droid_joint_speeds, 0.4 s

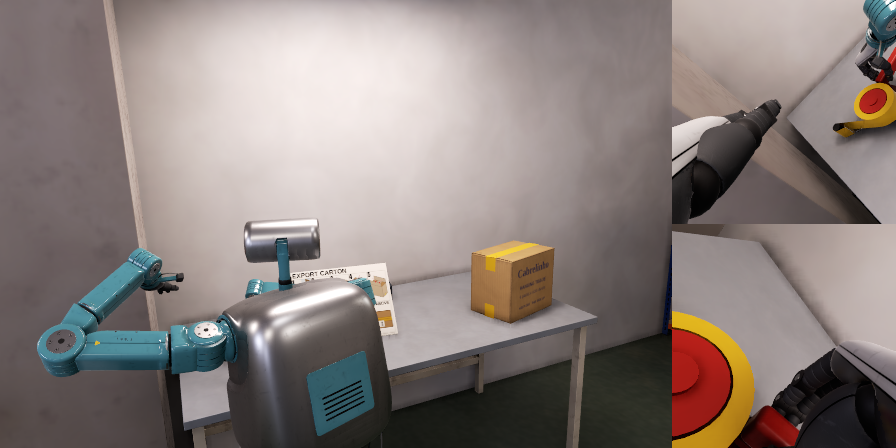R joints 81 21 -70 78 35 -80 57, 668 -134 828, -2 -8 -100, 100 -9 -1, 17, tips 14 28 124, 22 60 126, 7 60 125. L joints 122 73 -70 132 93 -83 42, 432 246 1092, 9 -3 -100, -93 35 -9, 30, tips 55 -104 75, 27 -144 97, 4 -153 102. Torso joints 207. Base. Camera -918 578 1607, 79 -58 -21, -60 -80 -5

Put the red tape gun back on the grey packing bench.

[-0.24, 0.16, 0.12, 0.07, 0.01, 0.39, 0.09, 0.98, 0.000, 0.000, 0.000, 0.001, 0.003, 0.001, 0.000, 0.000, 0.000, 0.00, 0.00, 0.00, 0.00, 0.00, 0.00, 0.00, 0.70, 0.000, 0.000, 0.000, 0.000, 0.000, 0.000, 0.000, 0.000, 0.000, 0.000, 0.000, 0.000, 0.000]
